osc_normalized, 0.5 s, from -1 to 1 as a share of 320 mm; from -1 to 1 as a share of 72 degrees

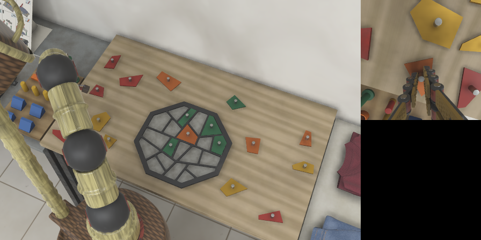R 342 521 29, 0 0 -100, -83 -55 0, 11. Base. Camera -194 -435 1550, 42 32 -85, 59 -81 -1

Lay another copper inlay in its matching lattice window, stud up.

[0.001, -0.003, 0.049, 0.002, 0.000, -0.007, 1.00, 0.000, 0.000, 0.000]
